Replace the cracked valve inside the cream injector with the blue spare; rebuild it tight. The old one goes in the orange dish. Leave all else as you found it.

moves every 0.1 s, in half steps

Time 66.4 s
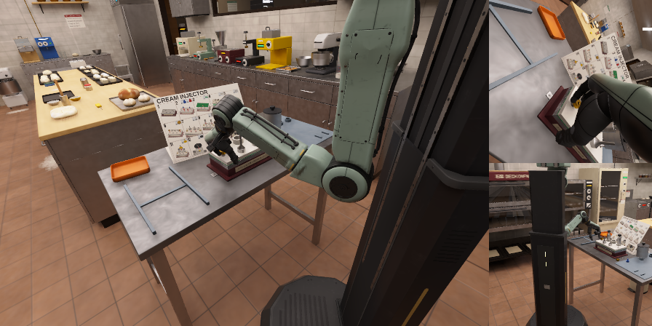C532 R482609437527593526431500573050t519509649i520604650m508552589r487549580e560582359

R533500522i500499500
R532502553i500502500
R517500562i500504500
R499500556i499511500
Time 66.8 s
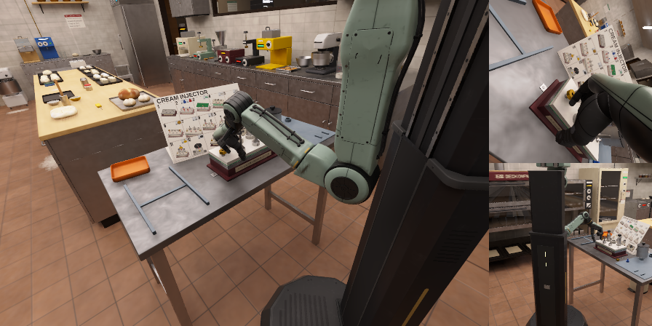C532 R489608444527593525432500573045t520509649i520594650m508552589r487549580e559582359

R485502538i499513500
R474500519
R460500498i500499500
R456498488
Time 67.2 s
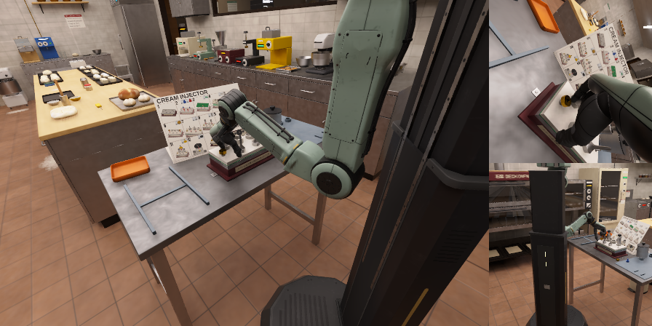C532 R484609449528593525432501573051t519509649i519606650m508552589r487549580e554582363

R472498491
hold
Ri500499500
hold
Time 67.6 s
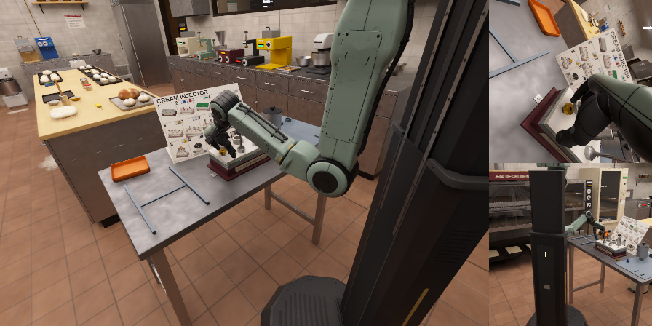C532 R480609448528593526432500573050t519509649i519604650m508552589r487549580e552582365

R502500499
hold
R499502503t500504500i500497500
R496502505t500507500i500493500
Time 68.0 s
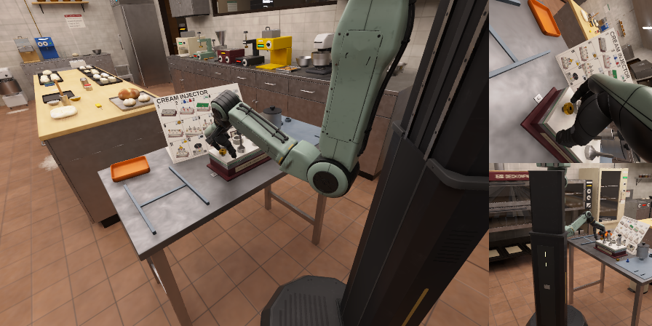C532 R480609448527593525432500573049t519510649i519602650m508552589r487549580e552582365

R496502505t500510500i500490500
R496502505t500511500i500489500
R494500506t500510500i500489500
R494500506t500508500i500495500
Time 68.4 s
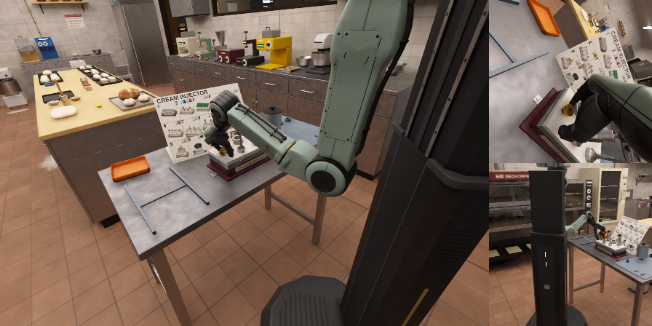C532 R479609450527593525432500573030t519522649i519590650m508552589r487549580e551582366

R494502506t500502500i500495500
R496502505t500503500
R496502505501500502500t501504499i501492499r500500499
R494502506t500500499i500499500r500499500
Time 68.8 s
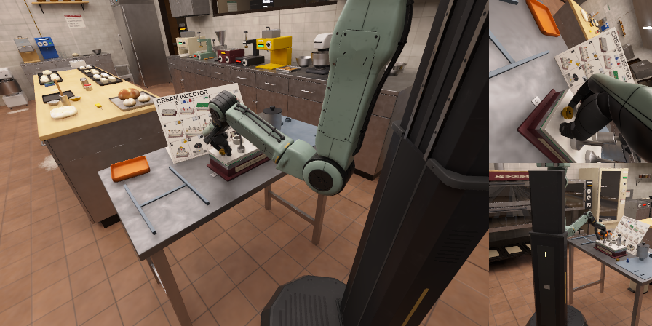C532 R478610451527593526432500573022t519527649i520584650m508552589r487549580e550582366

Rt500501500
Rt500499500
hold
Rr500501500
Ri500498500
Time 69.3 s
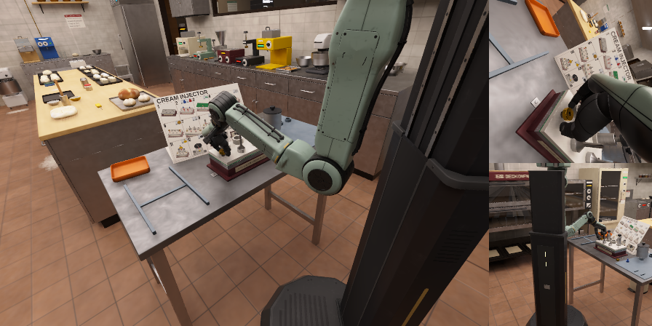C532 R478610451527593526432500573022t520527648i520585650m508552589r487548580e550582366

Rt500503501i501495500
Rt500504501i501494500
Rt500504500i501494500
Rt500506500i500494500
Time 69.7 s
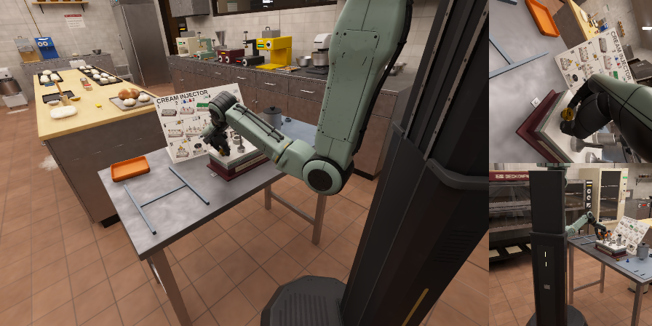C532 R477610451527593526432500573015t520531649i521579651m508552589r487549580e550582366

Rt500505500i500499500
Rt500505500
Rt500501499i501495499
Rt500505498i501490498m500500499r500500498
Rt501510497i502485496m500500496r500500496
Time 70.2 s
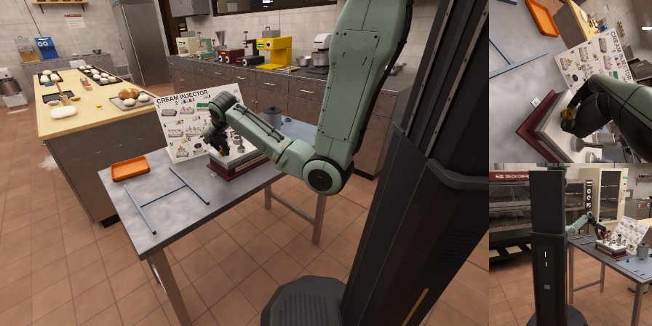C532 R477610451527593526432499573012t520534648i521578651m508552589r487549579e550582366

Rt501512497i502484496
Rm500500496r500500496
Rm500500496r500500497
R502498499m500500496r500500497
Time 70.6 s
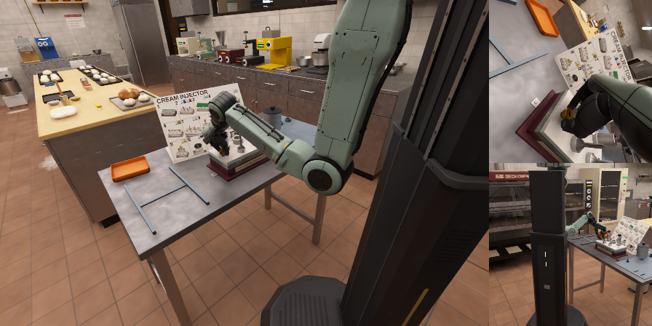C532 R477610452527593526432499573011t520535648i521577651m508553584r487549574e550582367

R502494499m500500496r500501497
R501488497
R501484497m500500496r500501497
R499480498
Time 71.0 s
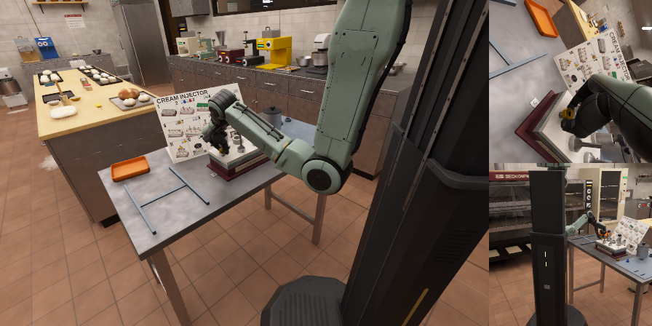C532 R477608451527593526432499573011t520535648i521577651m508553579r487550571e549582367

R498476497m500501497r500501497
R490478487
R479486475
R468492463
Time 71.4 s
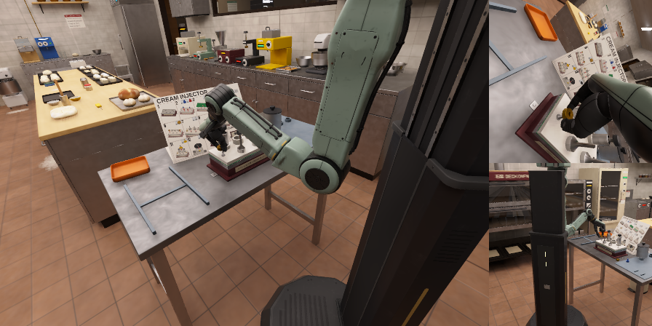C532 R475604448527593526432499573011t520535648i521576651m508554577r487551568e548582368

R459496452
R455514445
R451536442
R464554456
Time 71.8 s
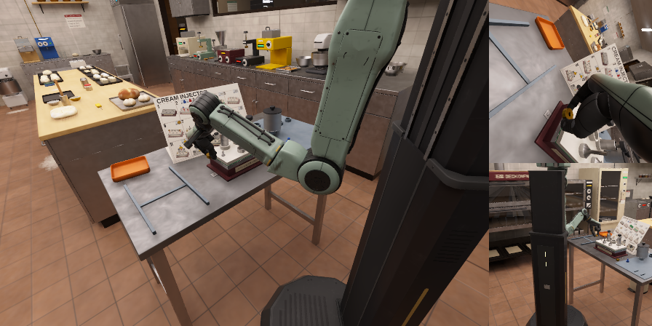C532 R467606439527593526432499573011t520535648i521576651m508554577r487551568e546582367

R484568479
R496570493
R499562498
R501552502
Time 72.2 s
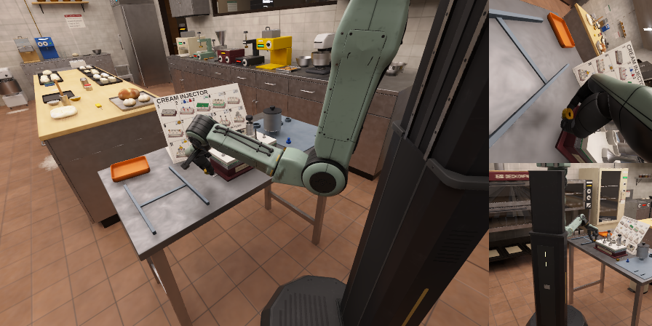C532 R463622434527593526432500573011t520535648i521576651m508554577r487551568e548582365

R503542501
R502532499
R500526500
R500518500
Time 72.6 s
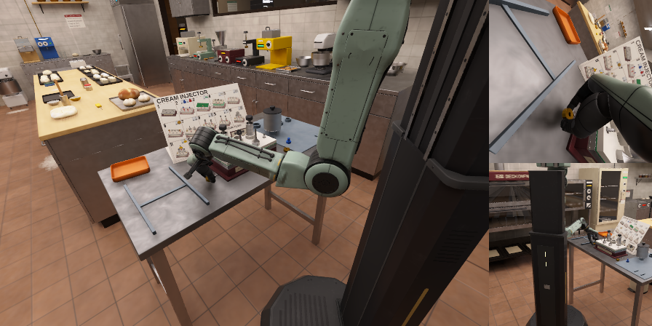C532 R463629434527593526432500573011t520535648i521576651m508554577r487551568e549582365

R500514500
R500508500
hold
hold
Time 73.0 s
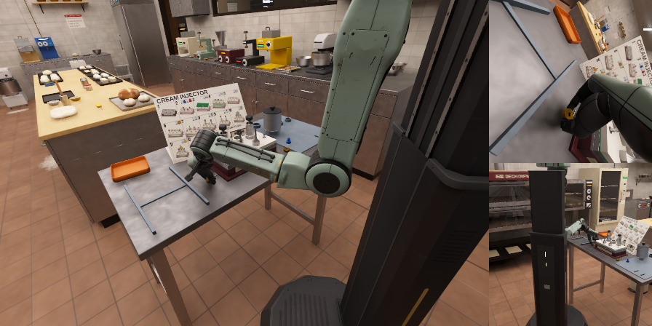C532 R463631434527593526432499573012t520534649i521575650m508554576r487551568e550582365

Rt500508498i501492498
Rt500502500i500498500
Rt500499500i500501500
hold
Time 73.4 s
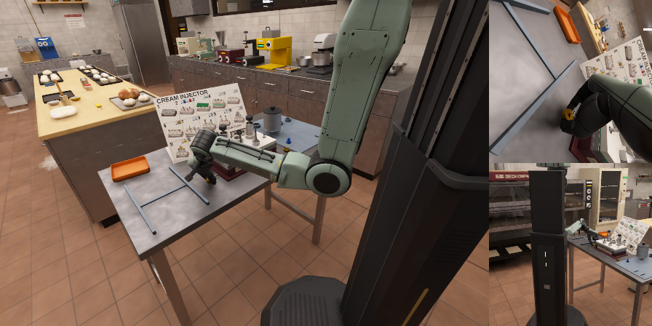C532 R463631434527593526432499573014t519532649i521576650m508554576r487551568e550582365

Ri500502500
Rt501500500
Rt500497500i499505500
Rt501492500i499511500m500500502r500499504
Rt501491500i499513500m500499508r500499506
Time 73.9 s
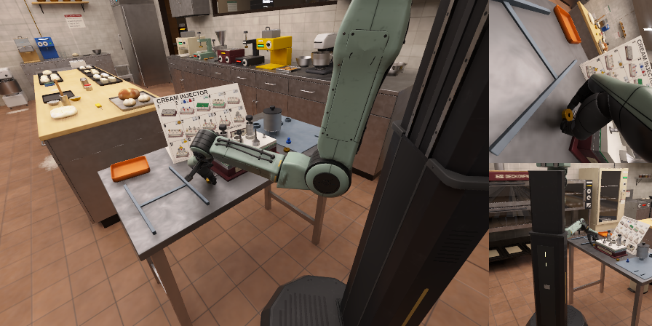C532 R463631434527593526432499573018t519530648i520579650m508554577r487550569e550582365

Rt501491500i499512500m500500506r500499506
Rt501493500m499500507r500499507
Rt501497500i499505499m499500507r500499506
Rt501502500i501500500
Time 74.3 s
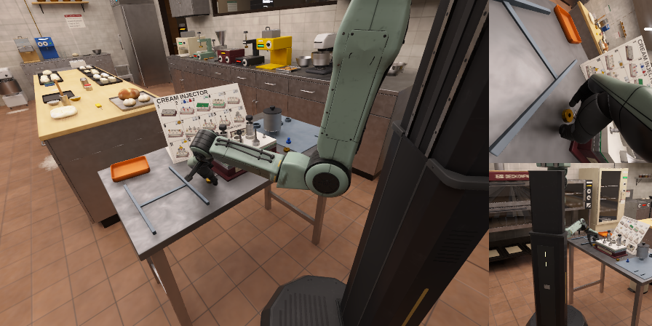C532 R463631434527593526432499573030t519523648i519591650m508553586r487549578e549582365

Rt501508500i501493500m500500502r500500501
Rt502513499i502487499m501500496r500500496
Rt502514498i502486498
R502500499t501511498i501489498m500500496
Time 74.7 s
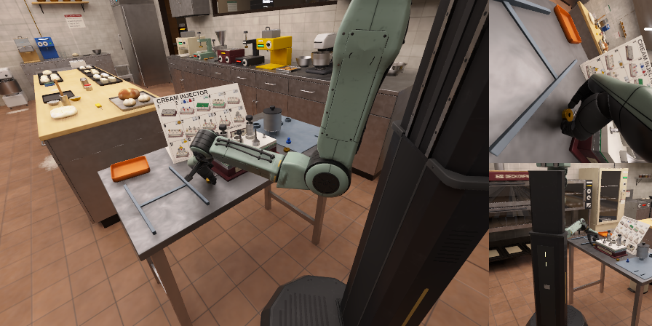C532 R463631434527593526432499573015t519533647i521581649m508553585r487549576e550582365

R499486498t501505499m500500496r500500497
R500466500t500499501i499501501m500500496r500500497
R500448500t500494501i499506501m500500496r500500497
R500436500i499505501m499500500r500501499
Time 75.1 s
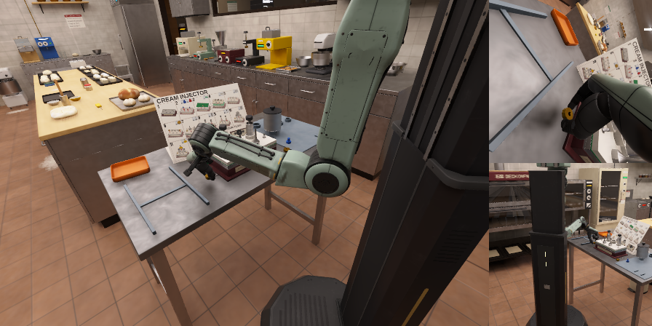C532 R463624434527593526431499573014t520534648i520581649m508553581r487549573e549582365

R500426500t500495501i500502501m500500507r500500505
R500416500t500495501i500502501m500500505r500499507
R498404501r500499506
R501398502m500500503r500500503
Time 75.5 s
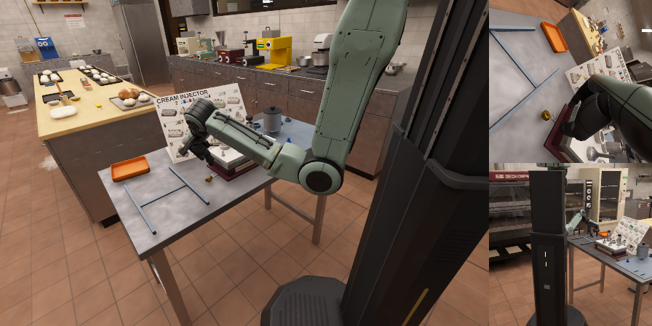C532 R463606434526593526431499573023t520527649i520585650m508553585r487548579e545581367

R507398508497502499500m500499504
R519404521495502503500m500500503
R538422543493502508500m500500502
R555444561489504513500
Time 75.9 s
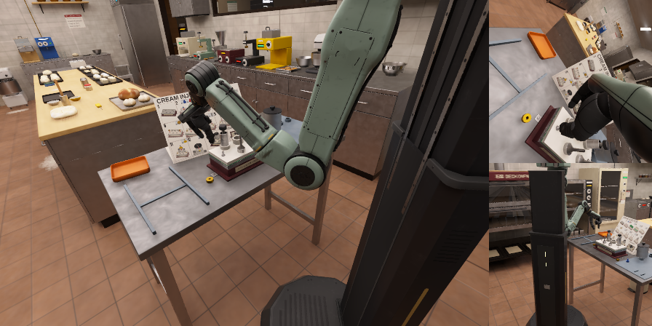C532 R467586439523595523432499573023t520527649i520586650m508552589r487548580e539580372

R563468568487506514500
R563488568488506516500
R561498567490504515500
R562500566490504515500
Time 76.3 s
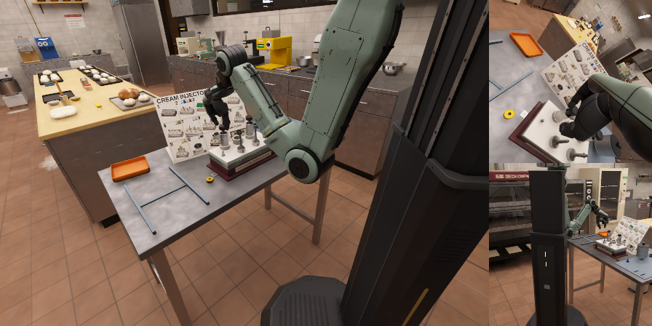C532 R481582453512598513435498576023t520527649i520586650m508552590r487548580e542580377

R562502566490504515500
R560502565490504515500
R553506557491506512500
R541512544494504510500
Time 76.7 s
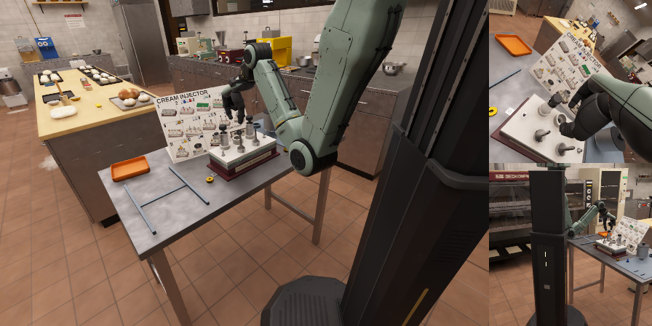C532 R493582467500600505437497578023t520527649i520586650m508552590r487548580e545579383

R526514526497502506500
hold
R501500502
hold
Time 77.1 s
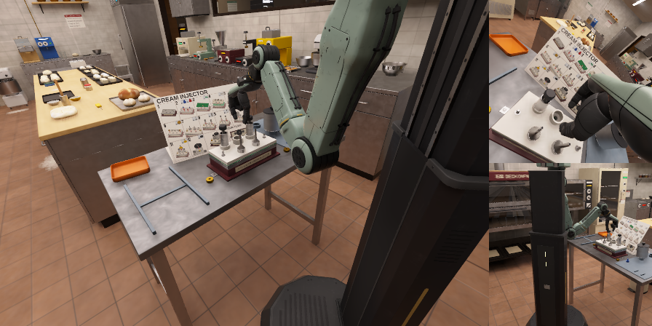C532 R497584470497600503438496579023t520527649i520586650m508552590r487548580e546579384

hold
Rt500498500i499503499
Rt499484501i499520498m499505512r500500505
Rt499461498i500542492m497527536r498510530
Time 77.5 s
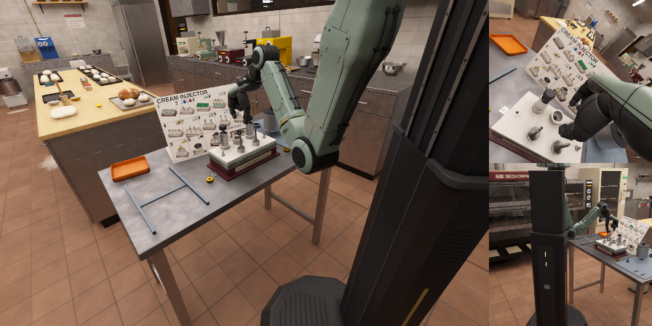C532 R497584470498600503438496579040t519517650i519598649m508554598r487548583e546579384

Rt499443486i502556481m495573543r496552554
Rt502448478i507547479m496588525r496593540
Rt500470482i507526485m500573500r498593510
Rt500486487i505511492m502536490r502551491
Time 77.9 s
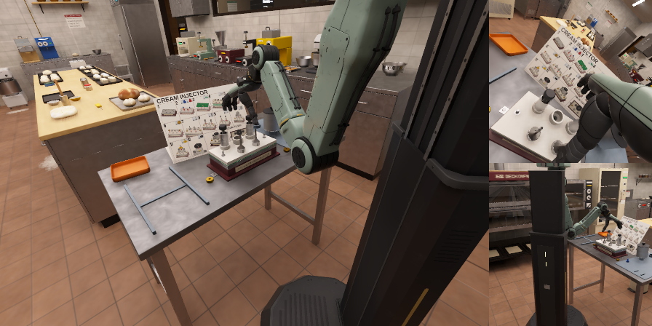C532 R497584470498600503438496579115t518462632i526653628m504647631r482643630e546579384

Ri502504497m502514494r502516493
Rt501497496r501509495
Rm500502499
Rt500501500i500499501m500500501r500503499
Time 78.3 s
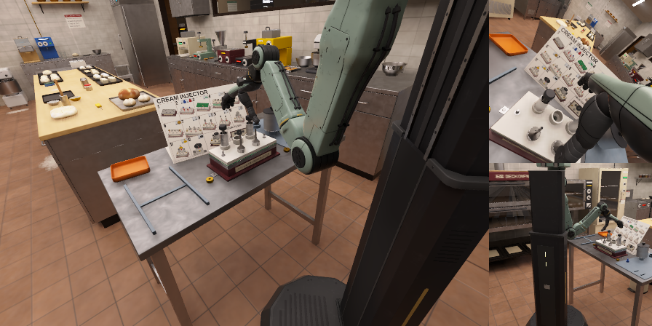C532 R497584470498600503438496579115t519456626i527655626m505655627r484656623e546579384

R500514500t500505503i500495504m500496504r500495505
R499532498t500507507i500492507m500492507r500491508
R498552497t500510509i500490509m500490509r500489509
R497566499500500500500t500510508m500495504r500496504
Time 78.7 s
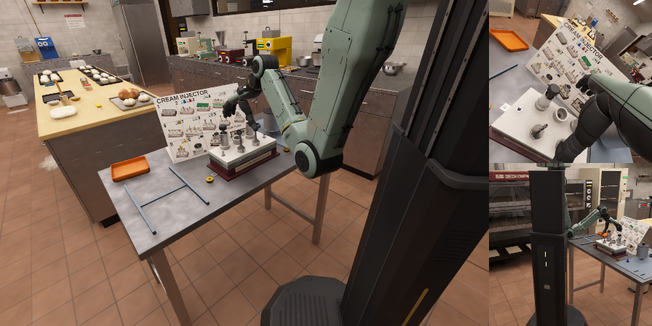C532 R496593470498600503438496579115t519465634i527646634m505647636r484645632e548580380

R499574498t501503502i500499500m500499500r500497503
R500576500500500500500t500497499i500499501m500498502
R500570500t500499500i500497503m500496504r500497502
R500560500t500502501i500497503r500498502
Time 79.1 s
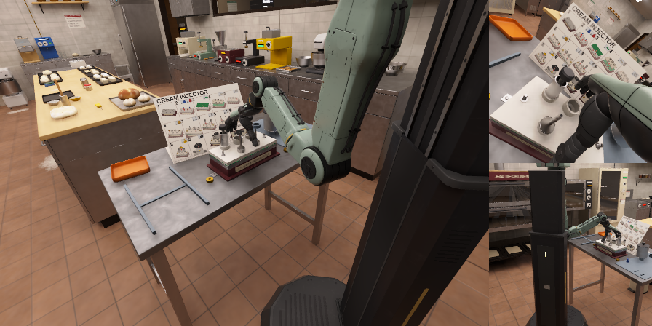C532 R496609470498600502438497579115t519467636i527643637m505644638r484643634e550581374

R501550497t500503502i500497503
R499538498
R500528500
R500520500t500501500
